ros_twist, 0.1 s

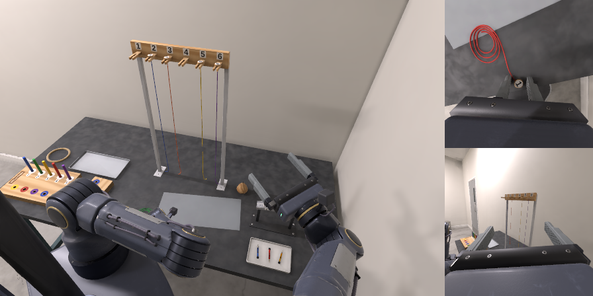R 482 -100 547, 12 98 17, 98 -15 16, 110. L 273 167 14, 15 6 -99, 34 -94 0, 33. Camera 92 -375 1001, 48 59 -65, 79 -61 3

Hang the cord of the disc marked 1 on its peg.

right_twist: {linear: {x: 0.000, y: 0.000, z: 0.000}, angular: {x: 0.00, y: 0.00, z: 0.00}}
right_gripper: {position: 0.110}
left_twist: {linear: {x: 0.000, y: 0.000, z: 0.000}, angular: {x: 0.00, y: 0.00, z: 0.00}}
left_gripper: {position: 0.016}
